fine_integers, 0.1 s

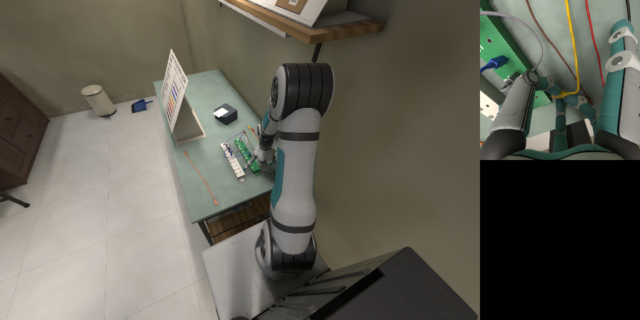R 474 -204 29, 1 -5 -100, -99 -15 0, 9, tips 0 -11 133, 104 -33 137, 7 11 133, -6 11 134, -102 -33 139. Base. Head -25 51. Camera 11 152 780, 57 -27 -78, -42 -91 0
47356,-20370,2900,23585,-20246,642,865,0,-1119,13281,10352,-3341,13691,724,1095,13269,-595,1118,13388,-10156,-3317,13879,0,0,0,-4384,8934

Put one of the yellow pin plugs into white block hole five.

47310,-19537,3518,24093,-20684,-663,0,0,-901,13152,10404,-3397,13693,559,867,13113,-586,787,13116,-10700,-3474,13461,-2,9,0,-4382,8934
